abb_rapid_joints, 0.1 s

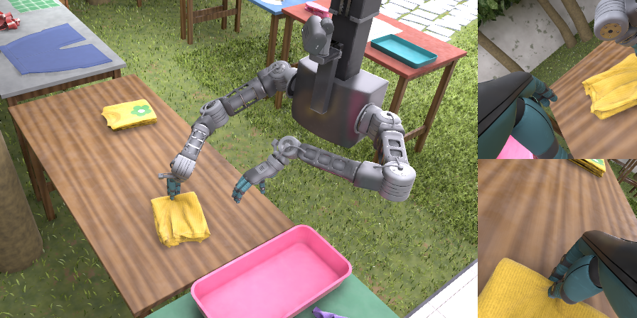R joints 60 26 -61 65 41 -112 150, 620 -284 33, 18 9 -98, -48 -86 -16, 0, tips 14 40 125, 21 54 126, 2 50 125, -13 47 122. L joints 95 41 -93 119 51 -66 68, 532 41 221, 16 -5 -99, -93 33 -17, 96, tips 15 10 124, 21 -104 124, 4 -105 125, -13 -105 121. Torso joints 292. Base. Camera 1448 777 1335, -58 -51 -63, -69 72 6
T_ROB_R: MoveAbsJ [60.3,26.2,-61.2,65.4,41.0,-112.5,150.0], vmax, fine, tool0;
T_ROB_R: g_MoveTo 0.0;
T_ROB_R: Set_thumb [14.4,40.0,124.7];
T_ROB_R: Set_index [21.0,54.1,126.5];
T_ROB_R: Set_middle [1.6,49.7,125.4];
T_ROB_R: Set_ring [-12.5,47.1,121.7];
T_ROB_L: MoveAbsJ [94.9,40.8,-93.4,118.8,50.6,-66.3,68.5], vmax, fine, tool0;
T_ROB_L: g_MoveTo 96.0;
T_ROB_L: Set_thumb [14.8,10.5,123.6];
T_ROB_L: Set_index [21.4,-104.1,124.3];
T_ROB_L: Set_middle [4.2,-104.6,124.9];
T_ROB_L: Set_ring [-12.7,-105.1,121.4];
Set_torso [291.9];
Set_base [0.0,0.0,0.0];

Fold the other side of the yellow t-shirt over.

T_ROB_R: MoveAbsJ [61.8,26.8,-61.4,66.5,42.7,-113.8,150.2], vmax, fine, tool0;
T_ROB_R: Set_thumb [21.4,84.0,98.7];
T_ROB_R: Set_index [17.9,24.9,111.4];
T_ROB_R: Set_middle [5.5,37.2,118.1];
T_ROB_L: MoveAbsJ [95.0,40.8,-93.3,118.8,50.7,-66.3,68.4], vmax, fine, tool0;
T_ROB_L: Set_thumb [15.2,10.4,123.7];
T_ROB_L: Set_index [21.4,-104.3,124.3];
T_ROB_L: Set_middle [4.2,-104.6,124.8];
T_ROB_L: Set_ring [-12.6,-104.5,121.3];
Set_torso [291.0];
